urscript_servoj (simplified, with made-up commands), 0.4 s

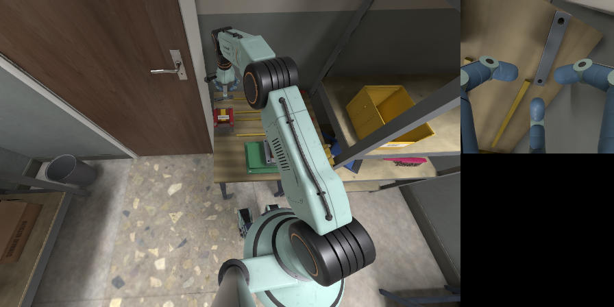R joints -12 57 44 -3 70 23, 652 140 903, 1 -2 -100, 99 -17 1, 42, tips 0 -31 135, 24 14 132, -25 14 132. Torso joints 265. Base. Camera 33 202 1492, 42 -6 -91, -13 -99 0
servoj([-0.2154, 0.9926, 0.7734, -0.0572, 1.2289, 0.4012])
rq_move(179)
set_thumb([0.000, -0.031, 0.135])
set_index([0.024, 0.014, 0.132])
set_middle([-0.025, 0.014, 0.132])
set_torso([0.265])
set_base([0.000, 0.000, 0.0000])

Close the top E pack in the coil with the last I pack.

servoj([-0.2233, 1.0426, 0.6689, -0.0389, 1.2585, 0.1624])
rq_move(180)
set_thumb([0.000, -0.029, 0.132])
set_index([0.025, 0.014, 0.132])
